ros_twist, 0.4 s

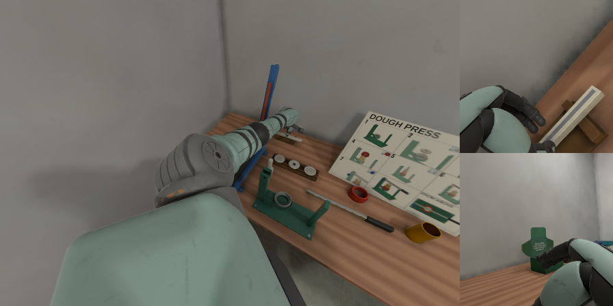R 429 -348 193, 64 60 -47, 76 -48 43, 81, tips 13 -10 103, 18 89 104, 3 90 105. L 582 592 44, -3 3 -100, -82 -57 0, 20, tips 13 -24 103, 18 -57 105, 3 -58 105. Base. Head 68 46. Camera 59 75 644, 20 64 -74, 93 -37 -7

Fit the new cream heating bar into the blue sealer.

right_twist: {linear: {x: 0.001, y: 0.000, z: -0.001}, angular: {x: 0.00, y: 0.00, z: 0.00}}
right_gripper: {position: 0.081}
right_thumb: {thumb_x: 0.000, thumb_y: 0.000, thumb_z: 0.000}
right_index: {index_x: 0.000, index_y: 0.000, index_z: 0.000}
right_middle: {middle_x: 0.000, middle_y: 0.000, middle_z: 0.000}
left_twist: {linear: {x: 0.000, y: 0.000, z: -0.032}, angular: {x: 0.00, y: 0.00, z: 0.00}}
left_gripper: {position: 0.016}
left_thumb: {thumb_x: 0.000, thumb_y: -0.010, thumb_z: 0.002}
left_index: {index_x: 0.000, index_y: 0.010, index_z: 0.000}
left_middle: {middle_x: 0.000, middle_y: 0.010, middle_z: 0.002}
cmd_vel: {linear: {x: 0.000, y: 0.000}, angular: {z: 0.000}}
head: {pan: 0.00, tilt: 0.00}
